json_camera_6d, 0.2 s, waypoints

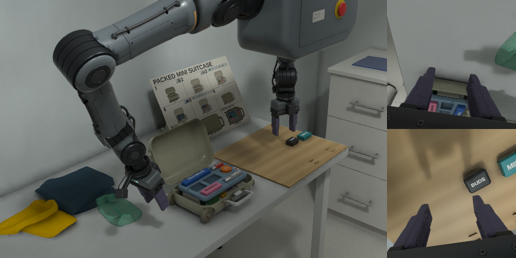R 337 3 1870, 4 91 42, 90 -21 38, 65. L -103 200 1403, 29 72 62, -73 -26 64, 50. Base. Camera 877, -4 -91 -41
{"right": {"position": [0.337, 0.003, 1.870], "rotation": [-0.432, -0.360, 0.827, 0.901, -0.211, 0.379], "gripper": 0.065}, "left": {"position": [-0.103, 0.200, 1.403], "rotation": [-0.623, 0.639, -0.452, -0.727, -0.258, 0.637], "gripper": 0.050}, "base": [0.000, 0.000, 0.000]}

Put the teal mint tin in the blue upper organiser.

{"right": {"position": [0.382, -0.010, 1.910], "rotation": [-0.575, -0.321, 0.753, 0.818, -0.267, 0.510], "gripper": 0.069}, "left": {"position": [-0.104, 0.201, 1.403], "rotation": [-0.623, 0.639, -0.452, -0.727, -0.258, 0.637], "gripper": 0.050}, "base": [0.000, 0.000, 0.000]}
